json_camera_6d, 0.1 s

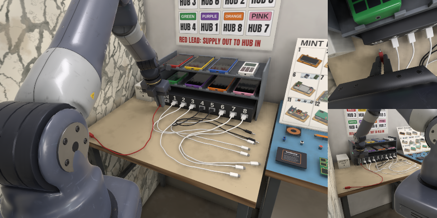R -13 -24 938, 21 69 69, 87 19 -46, 10. Base. Camera 471, -7 -87 -49
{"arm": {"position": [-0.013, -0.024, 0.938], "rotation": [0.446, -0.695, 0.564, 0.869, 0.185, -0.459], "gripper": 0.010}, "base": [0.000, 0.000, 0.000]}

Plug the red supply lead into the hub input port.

{"arm": {"position": [-0.010, -0.026, 0.941], "rotation": [0.445, -0.697, 0.562, 0.869, 0.185, -0.459], "gripper": 0.000}, "base": [0.000, 0.000, 0.000]}
